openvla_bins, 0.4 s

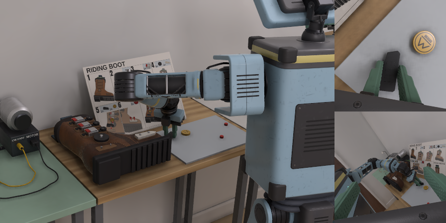R 553 -328 1939, -99 8 -12, -13 -8 99, 110. L 13 88 2074, 5 76 65, 92 21 -32, 26. Base. Camera 978, 5 -91 -42

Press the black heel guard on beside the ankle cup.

128 128 128 128 128 128 255 128 115 121 128 128 128 38 128 128 128
